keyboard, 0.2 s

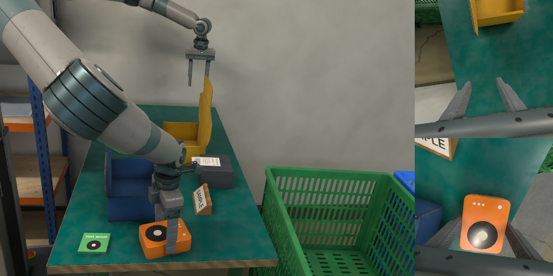R -57 667 767, 0 100 0, 39 0 -92, 95. L -2 488 1616, -1 100 0, -99 -1 -13, 61. Base. Camera 695, 4 43 90, 100 -9 0

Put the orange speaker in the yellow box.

R> r7 x10
